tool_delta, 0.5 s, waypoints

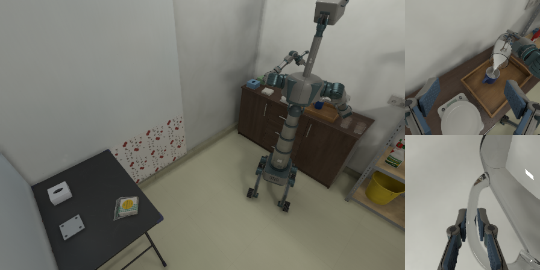R 1361 1048 1936, 91 20 37, -32 90 31, 16. L 1034 877 2087, 82 57 6, 7 1 -100, 96. Base. Camera 1310, -1 64 77, 100 2 0

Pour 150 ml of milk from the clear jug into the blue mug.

R498497498501500499484 L500500499500500500500 B500500500
